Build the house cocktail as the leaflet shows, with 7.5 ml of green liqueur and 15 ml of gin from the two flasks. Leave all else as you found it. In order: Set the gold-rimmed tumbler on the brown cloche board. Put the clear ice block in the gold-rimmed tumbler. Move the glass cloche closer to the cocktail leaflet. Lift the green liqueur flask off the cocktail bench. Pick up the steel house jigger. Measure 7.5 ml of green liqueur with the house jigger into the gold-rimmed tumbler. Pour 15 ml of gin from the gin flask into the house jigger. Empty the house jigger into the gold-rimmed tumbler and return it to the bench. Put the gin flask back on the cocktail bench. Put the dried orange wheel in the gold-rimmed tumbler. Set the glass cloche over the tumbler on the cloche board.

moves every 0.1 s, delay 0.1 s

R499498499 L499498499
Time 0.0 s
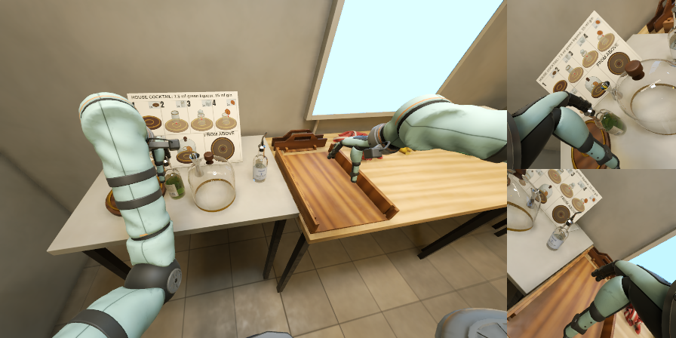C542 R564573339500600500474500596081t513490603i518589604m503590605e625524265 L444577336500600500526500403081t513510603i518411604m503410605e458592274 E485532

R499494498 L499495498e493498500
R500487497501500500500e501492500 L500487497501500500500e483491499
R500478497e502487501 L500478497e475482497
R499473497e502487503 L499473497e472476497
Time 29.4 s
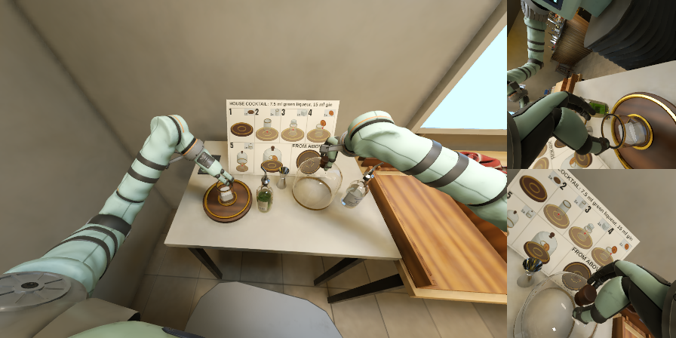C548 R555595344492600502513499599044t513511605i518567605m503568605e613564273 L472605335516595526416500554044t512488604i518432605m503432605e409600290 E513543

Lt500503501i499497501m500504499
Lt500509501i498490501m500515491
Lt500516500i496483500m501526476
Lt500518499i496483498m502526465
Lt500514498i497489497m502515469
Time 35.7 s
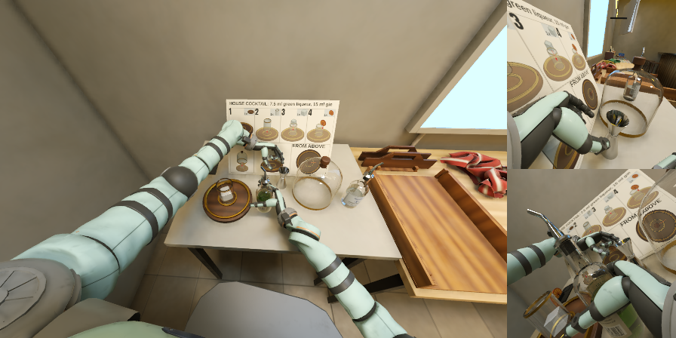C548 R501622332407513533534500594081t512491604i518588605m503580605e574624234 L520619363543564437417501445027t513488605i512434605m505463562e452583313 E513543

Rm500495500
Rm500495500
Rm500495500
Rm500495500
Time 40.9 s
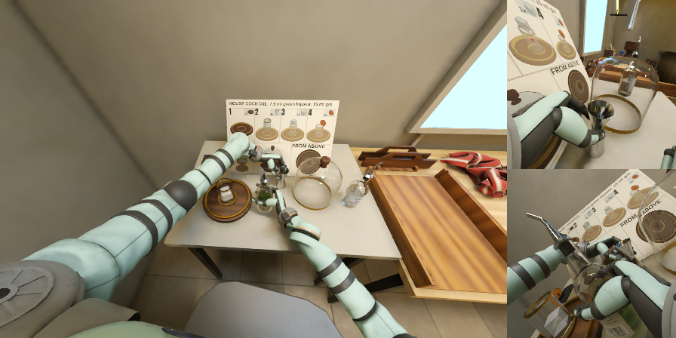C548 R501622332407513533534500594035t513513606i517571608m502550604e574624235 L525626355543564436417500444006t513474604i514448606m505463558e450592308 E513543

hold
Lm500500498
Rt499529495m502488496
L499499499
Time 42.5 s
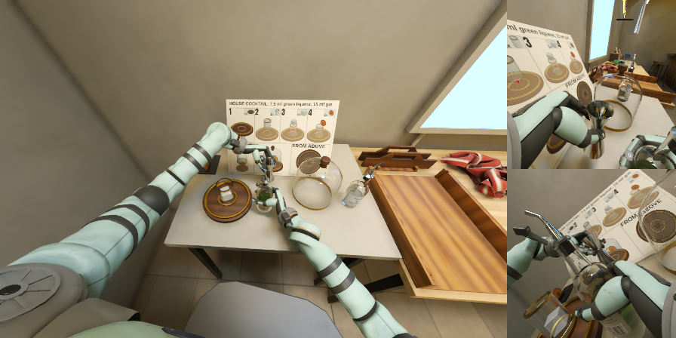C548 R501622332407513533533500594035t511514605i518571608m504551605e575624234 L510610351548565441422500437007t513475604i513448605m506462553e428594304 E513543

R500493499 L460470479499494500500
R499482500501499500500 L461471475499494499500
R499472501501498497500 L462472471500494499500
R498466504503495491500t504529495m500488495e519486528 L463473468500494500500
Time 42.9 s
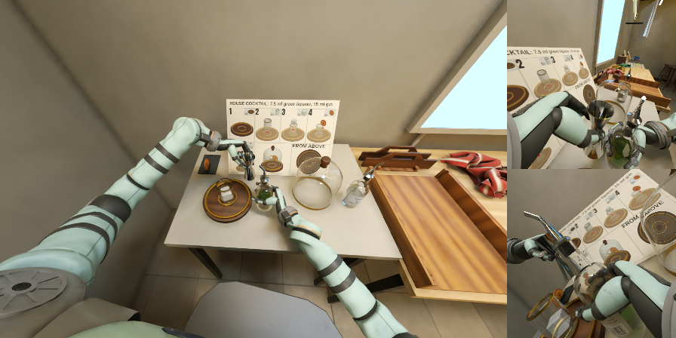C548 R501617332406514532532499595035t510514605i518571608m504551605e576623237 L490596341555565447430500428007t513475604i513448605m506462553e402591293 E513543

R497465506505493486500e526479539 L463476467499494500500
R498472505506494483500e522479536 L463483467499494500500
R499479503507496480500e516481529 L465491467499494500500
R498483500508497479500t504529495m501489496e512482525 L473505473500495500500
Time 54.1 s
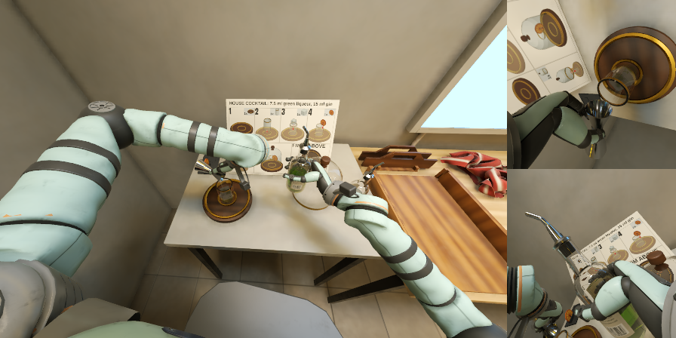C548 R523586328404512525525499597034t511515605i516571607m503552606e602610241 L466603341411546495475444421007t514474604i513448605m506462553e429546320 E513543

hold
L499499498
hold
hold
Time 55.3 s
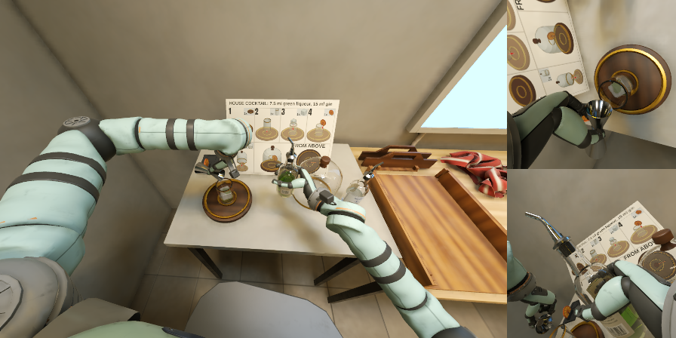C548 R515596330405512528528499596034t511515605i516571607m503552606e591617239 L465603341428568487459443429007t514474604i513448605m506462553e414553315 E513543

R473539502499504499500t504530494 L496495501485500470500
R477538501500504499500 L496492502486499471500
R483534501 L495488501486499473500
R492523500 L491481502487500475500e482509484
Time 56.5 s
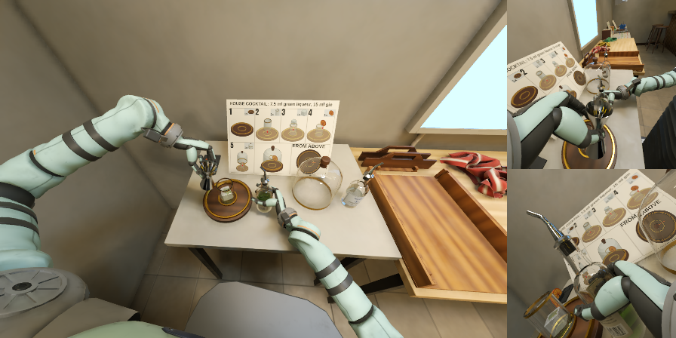C548 R501622332407513534534499594034t513515605i516571607m503552606e572625233 L468586324527580447420488441007t513474604i513448605m506462553e382563287 E513543

L495498493493495485500
L497501495495496490500
L499503497497498495500
L500503498499499498500
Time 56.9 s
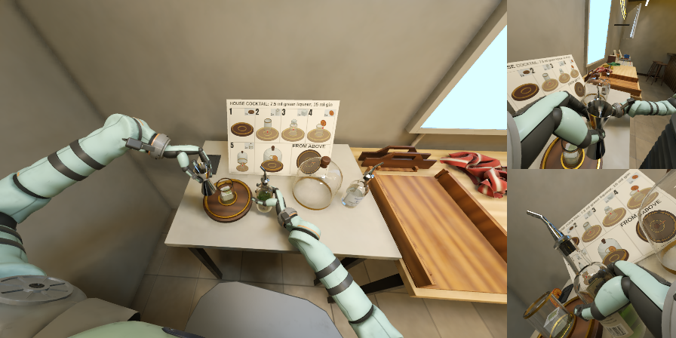C548 R501622332407513534534500594034t513515605i517571607m503552606e572625233 L467585320549566443424500435007t513474604i513448605m506462553e378568278 E513543

hold
L500499498500500500500
hold
R500499499501500501500t501527496i501491501m500492497 L501498499
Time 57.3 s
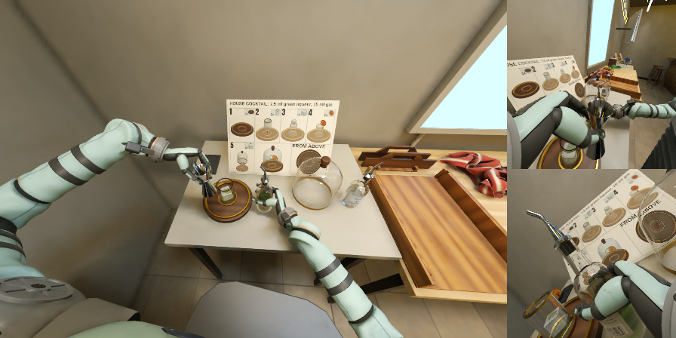C548 R501622332407513534534500594034t513515605i517571607m503552606e572625233 L466586320551564443425501434007t513474604i513448605m506462553e378570276 E513543

Rt500517499i501496501m500494498
Rt498498502i501513497m500513501
Rt502473496i500529488m500538497
Rt502461486i500531484m500549490 Lt500487496
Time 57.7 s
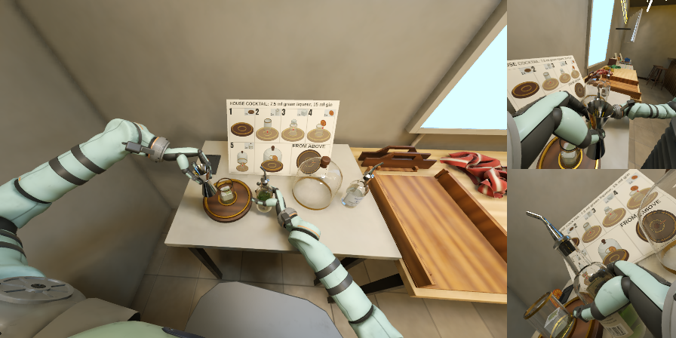C548 R501622332407512534534499594043t512511606i518578607m503554606e572625233 L467586320551564443425501434007t513474604i513448605m506462553e378570277 E513543

R500499499500500500500t503465485i500521488m500543486
Rt498478486
Rt498490492i500505496
Rm500506496
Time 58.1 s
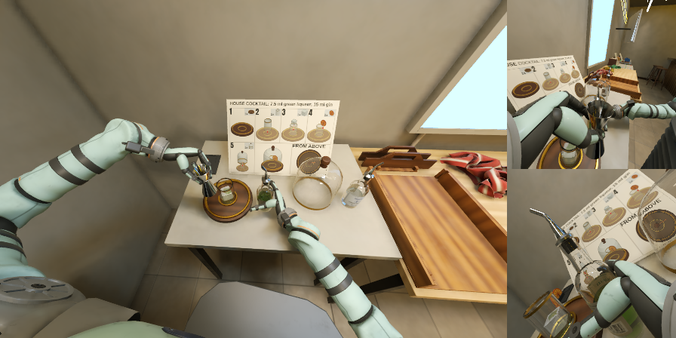C548 R501622332407513534534499594081t515473593i518607593m503605595e572625233 L467586320551564443425501434007t513474604i513448605m506462553e378570277 E513543

Ri500502498m500503497
R503498498t500500499
R507497497t500502501i500498501m501499501
R512495495t500505503i500496503m501497502
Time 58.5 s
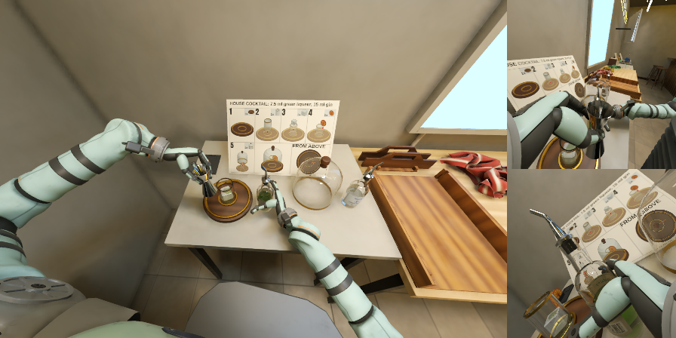C548 R502622332407513534534499594081t513469590i518609590m503610591e573625232 L467586320551564443425501434007t513474604i513448605m506462553e378570277 E513543

R516494493t500501502i500498502m500499502
R521493491t500504504i500499501m500499501
R525492490t500511507i500493504m500495502
R526490489t500502502i500495504m500495504
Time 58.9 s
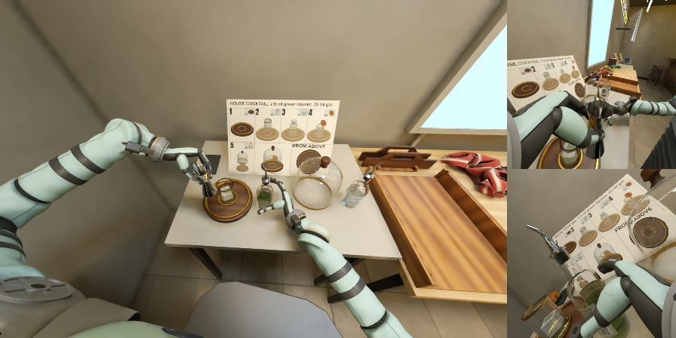C548 R508620329407513534534499594081t513472592i518607592m503608593e579624230 L467586320551564443425501434007t513474604i513448605m506462553e378570277 E513543

R524485490t500501501m500496504
R517470493500502500500t500498499i500498502m500497503e514495497
R511455495500503500500t500501500i500497502m500496503
R514450494500503500500t500502501
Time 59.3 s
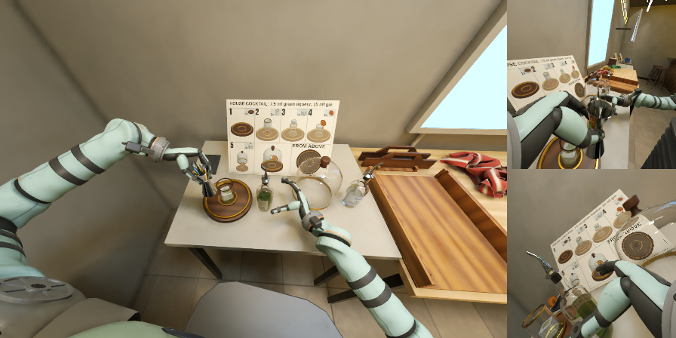C548 R518613326407513535536500593081t513476596i518602596m504603597e588622227 L466586320551564443425501434007t513474604i513448605m506462553e378570277 E513543

R522452492500503500500t500504502i500497502m500496502
R532461489500503500500t500507503i500495502m500497501
R540471486501504500500t501517506i500489504m500494501
R546481483501503501500t500501501i500499501m500499501
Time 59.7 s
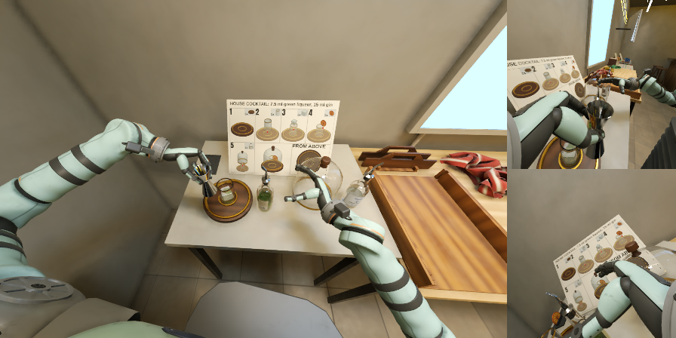C548 R528593323409514540540500592081t513480597i518598599m504599600e594619227 L467586320551564443425501434007t513474604i513448605m506462553e378570277 E513543

R549490482500503500500t500502501i500500501m500499500
R550497483500503500500t500511504i500493503m500495502
R550503483t500497500i500500501m500499502
R550507484500502500500t500502501i500497501m500499501e537456463
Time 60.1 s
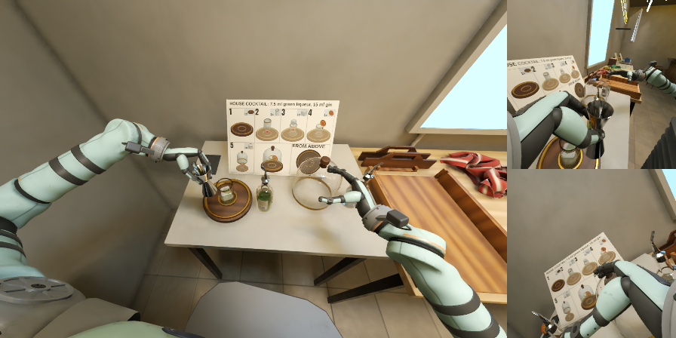C548 R549588316411514544544500590081t513488601i518593601m504596600e610609215 L466586320551564443425501434007t513474604i513448605m506462553e378570277 E513543

R550509485500503500500t500512502i500491503m500495502
R550510486t500496499i500502500m500500501
R550511488500502500500t500495498i500504499m500500501
R551513492500503500500
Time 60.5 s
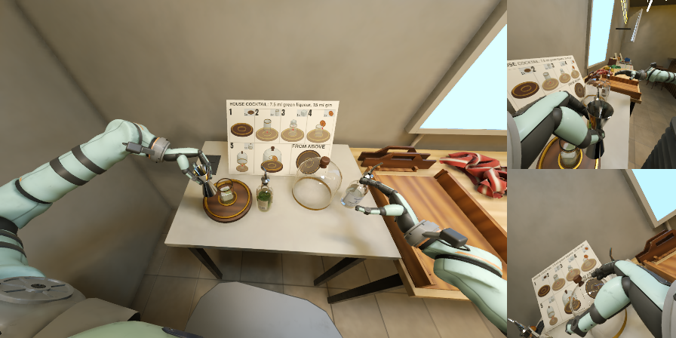C548 R571592310412514546547500588081t513495604i518587604m504592603e625587201 L466586321551564443425501434007t513474604i513448605m506462553e378570277 E513543

R550515497500504500500t500498500i500499500m500498501
R547518505500505500500t500506502i500493502
R542521514500505499500t500499500i500498501
R531525525500505499500t500503501
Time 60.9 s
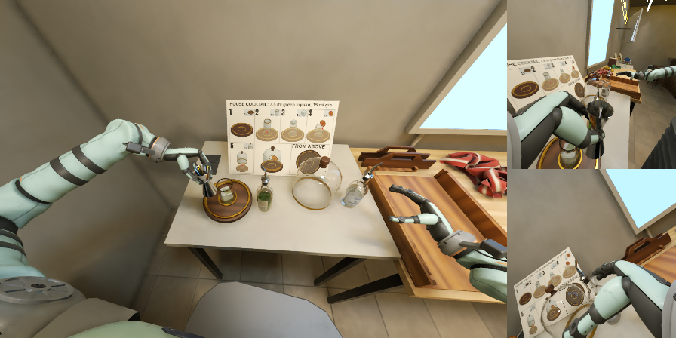C548 R593599310415514551551500586081t513488602i518590603m504592604e632568201 L466586321551564443425501434007t513474604i513448605m506462553e378570277 E513543

R518527533500505499500t500512503i500495502m500496501
R502525532499504500500t500500501i500500501m500499501
R491520525499503499500t500506501i500496501m500498500
R488513516t500496499i500501500m500499501
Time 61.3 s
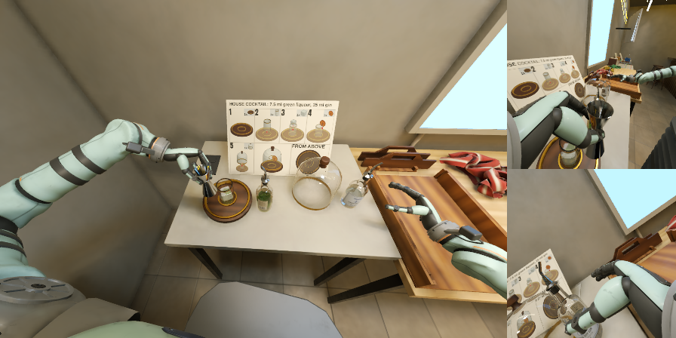C548 R602611322418515556556500583081t513495605i518587605m504589605e631577212 L466586320551564443425501434007t513474604i513448605m506462553e378570277 E513543

R490507508i500501500
R494502503
Rt500498500
hold
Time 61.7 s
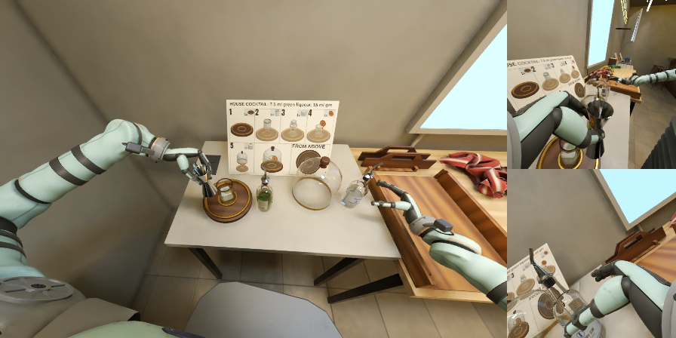C548 R598615328419516557558500582081t513492604i518588604m504589605e629584216 L466586320551564443425501434007t513474604i513448605m506462553e378570277 E513543

hold
hold
Rt500499500 Lt502487496
Rm500501500
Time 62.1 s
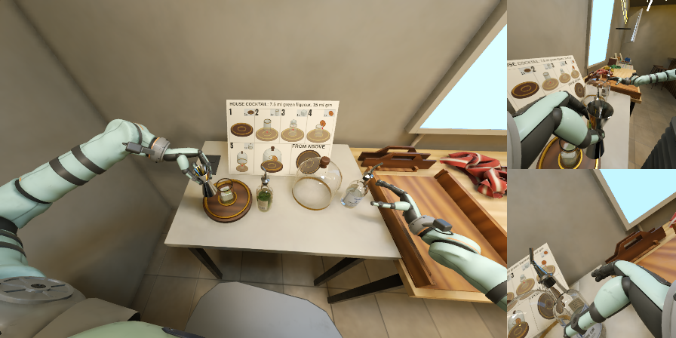C548 R598615328419516557558500582081t513491604i518588604m504589606e629584216 L466586320551564443425501434007t513474604i513448605m506462553e378570277 E513543

Rt500499500i500501500
hold
hold
hold
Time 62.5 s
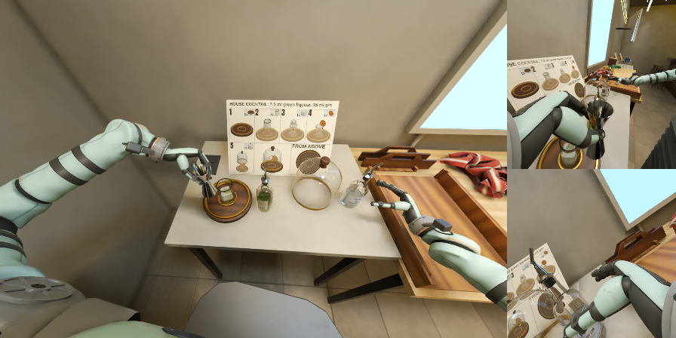C548 R598615328419516557558500582081t513490603i518588604m504589606e629584216 L466586320551564443425501434007t513474604i513448605m506462553e378570277 E513543

hold
hold
R498499500
R495500502
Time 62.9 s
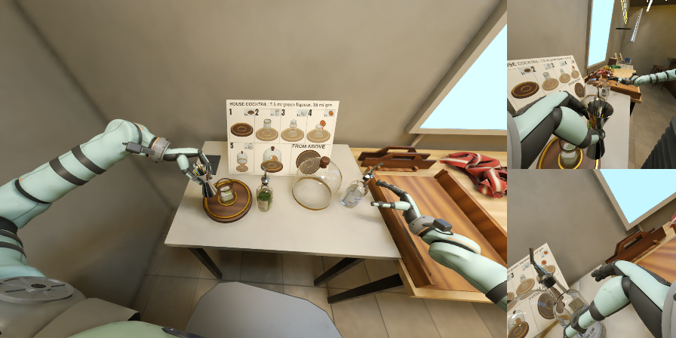C548 R598615328419516557558500582081t513489603i518588605m504589606e629584216 L466586320551564443425501434007t513474604i513448605m506462553e378570277 E513543

R490501505
R485501507i500501500
R483501509
R482502510
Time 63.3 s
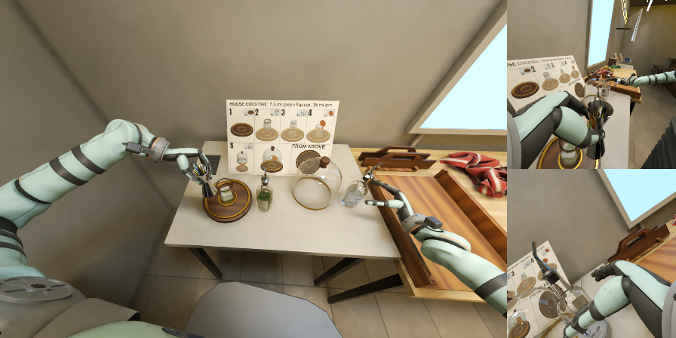C548 R594616330419516557558500582081t513490603i518588605m504589606e627588218 L466586320551564443425501434007t513474604i513448605m506462553e378570277 E513543

R482502510
R482502510t500501500m500499500
R483502509i500499500
R485501507
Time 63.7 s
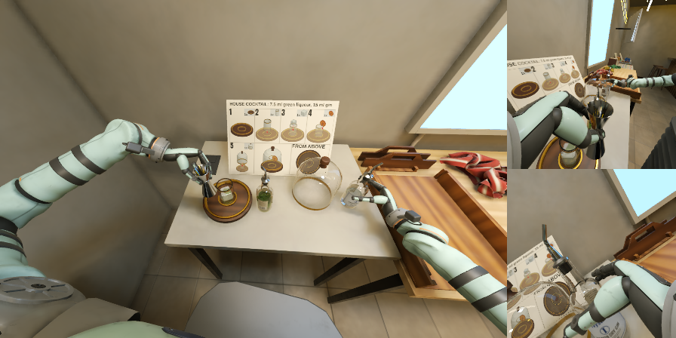C548 R585618335419516557558500582081t513490603i518589604m504589606e621597222 L466586320551564443425501434007t513474604i513448605m506462553e378570277 E513543

R490500505
R494499503
R497499501500500501500
hold
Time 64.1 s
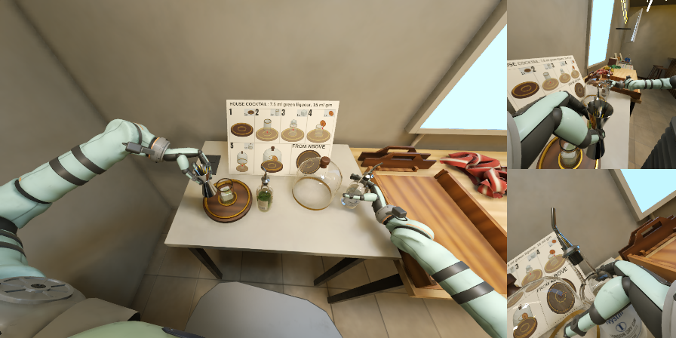C548 R581618338419516557558500582081t513491603i518588604m504589606e618600224 L466586320551564443425501434007t513474604i513448605m506462553e378570277 E513543

hold
Rt500507501i500494501m500498500
Rt500509501i500492501m500496500
Rt500508501i500492501m500496500
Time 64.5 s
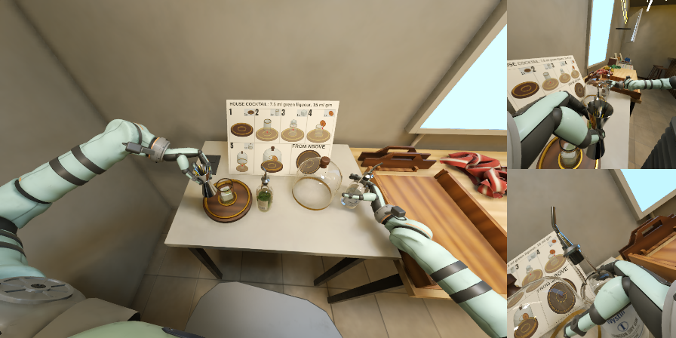C548 R581619338419515557558500582081t513492604i518587605m504588606e618600224 L466586320551564443425501434007t513474604i513448605m506462553e378570277 E513543

Rt500506500i500494500m500496500
Rt500505500i500495500m500496500
Rt500505500i500495500m500496500
Rt500506500i500495500m500495500
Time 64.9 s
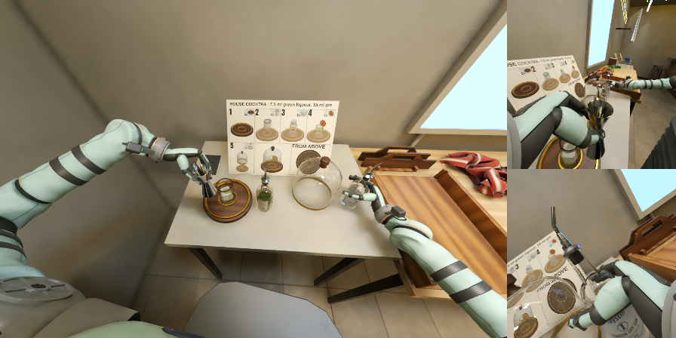C548 R581619338419515557558500582066t513502604i517577605m504583605e618600224 L466586320551564443425501434007t513474604i513448605m506462553e378570277 E513543

Rt500506500i500495500m500495500
Rt500505500i500495500m500495500
Rt500505500i500495500m500495500
Rt500504500i500495500m500495500
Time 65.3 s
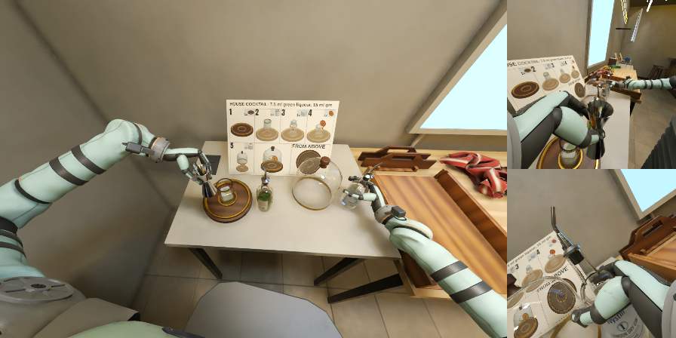C548 R581619338419515557558500582054t513508604i517571605m504577605e618600224 L466586320551564443425501434007t513474604i513448605m506462553e378570277 E513543

Rt500504500i500495500m500495500
Rt500504500i500495500m500495500
Rt500498500i500495500m500495500
Ri501500500m500495500
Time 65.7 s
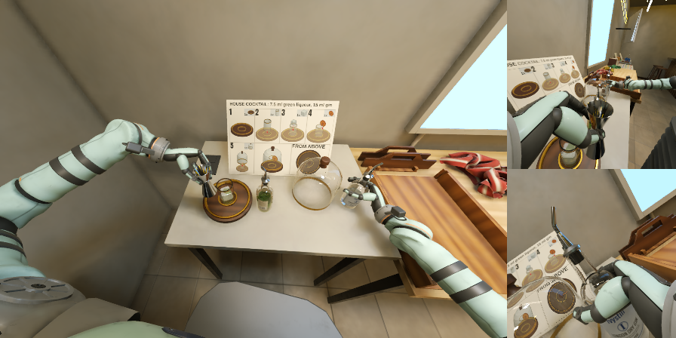C548 R581619338419515557558500582044t513512604i517565605m504571605e618600224 L466586320551564443425501434007t513474604i513448605m506462553e378570277 E513543

Ri500501500m500495500
Rm500495500
Rm500495500
Rm500495500
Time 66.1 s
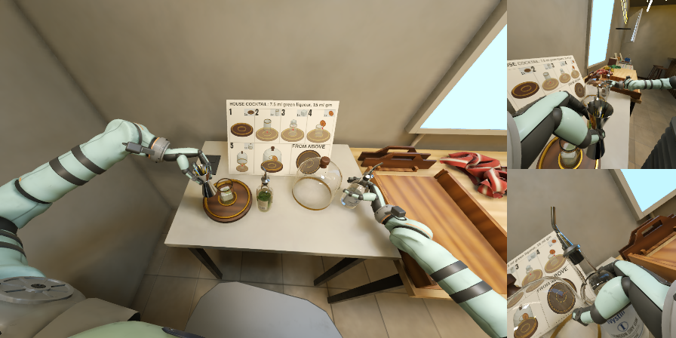C548 R581619338419515557558500582044t513509604i518565605m504565606e618600224 L466586320551564443425501434007t513474604i513448605m506462553e378570277 E513543

Rm500495500
Rm500495500
Rm500494500
Rm500494500
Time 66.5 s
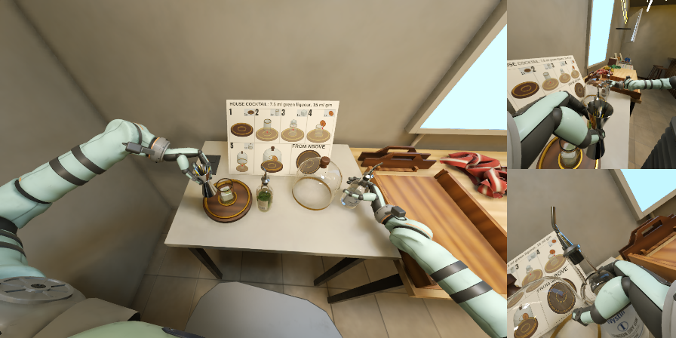C548 R581619338419515557558500582040t513509604i517565605m504559606e618600224 L466586320551564443425501434007t513474604i513448605m506462553e378570277 E513543

Rm500494500
Rm500494500
Rt500508500i500495500m500497499
Rt501526495i500485497m500493496
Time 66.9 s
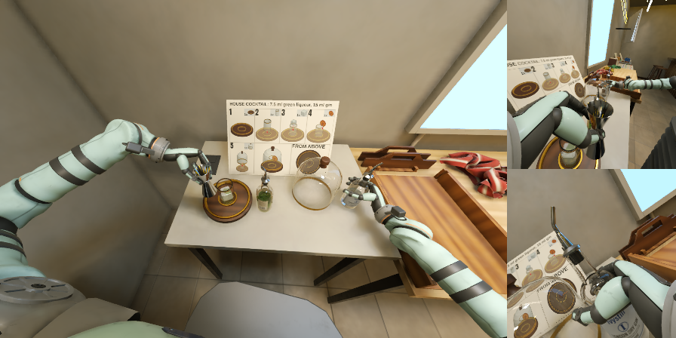C548 R581619338419515557558500582038t513509604i517565605m504553606e618600224 L466586320551564443425501434007t513474604i513448605m506462553e378570277 E513543

Rt503540487i500475492m500489493
Rt504540484i499476491m500486493
Rt504534486i499480493m500486493
Rt503531488i499483495
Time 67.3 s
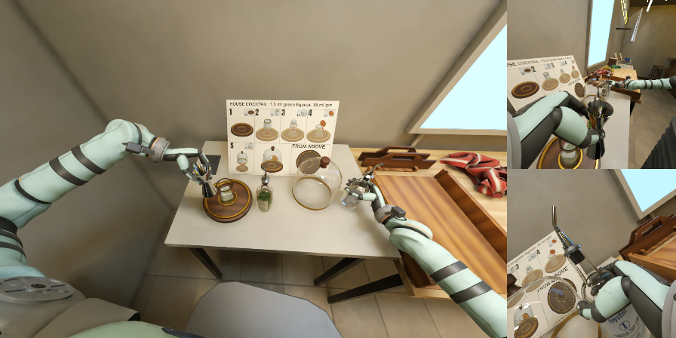C548 R581618338419515557558500582019t513521602i517555602m503551604e618600224 L466586320551564443425501434007t513474604i513448605m506462553e378570277 E513543

hold
hold
R500496499 L500494499
R500492499 L501491501500499500500
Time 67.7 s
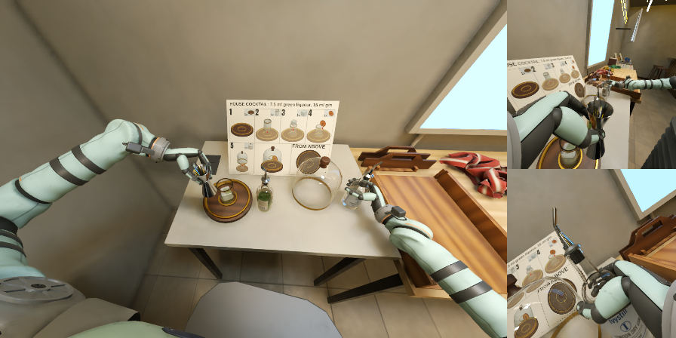C548 R581618338419515557558500582020t513520602i517555602m502550603e618600224 L466586320551564443425501434007t513474604i513448605m506462553e378570277 E513543

R500480499 L503494510500495500500
R499468497500499499500 L505498520500492500500
R495456493500497498500 L509500531500492499500
R491450489500495498500 L511501539500493499500
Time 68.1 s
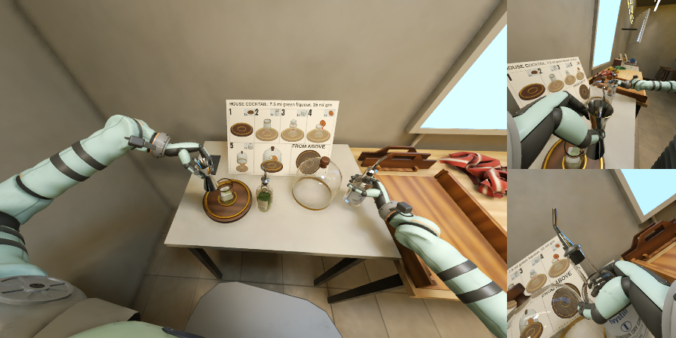C548 R581611337419516557557500582020t512520602i517555602m502550603e620598222 L468584325555564446429501429007t513474604i513448605m506462553e379569279 E513543

R486452482500492496500e522466497 L511500537501495500500
R481458474500489494500e525455496 L510498531501496501500
R475466467500485493500 L506496520501497500500
R469474464500483491500 L503495510501498500500
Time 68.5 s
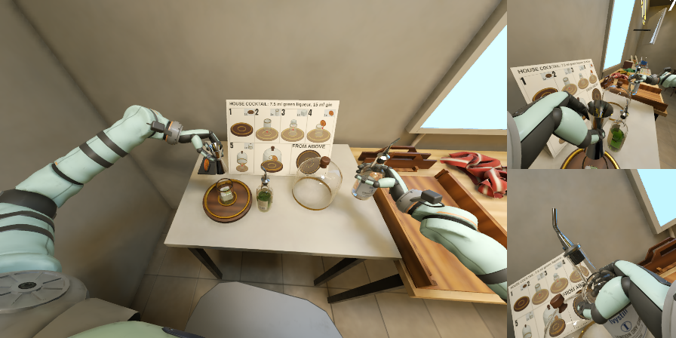C548 R575591329414521547548497588020t512520602i517555602m502550603e628585220 L472585342559564450435501424007t513474604i513448605m506462553e387572289 E513543

R462479471499482488500 L501496503
R456481481499482486500 L500497500500499500500
R453483496499484483500
R452484509499486481500
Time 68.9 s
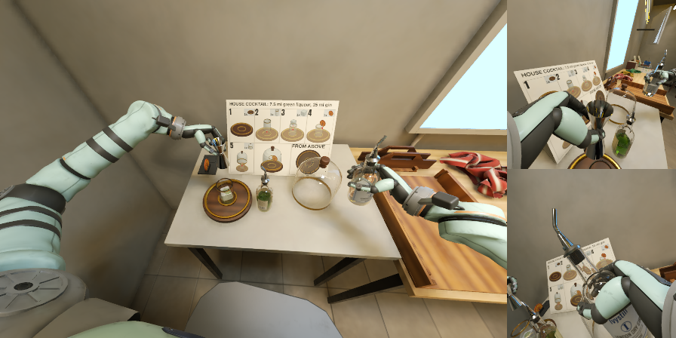C548 R556582317411539522520491598020t512520602i517555602m502550603e635562229 L474584345560564452437501423007t513474604i513448605m506462553e388572292 E513543

R452485519499489480500
R452485524499491479500
R453486528499492479500 L499498498
R455487530500493480500
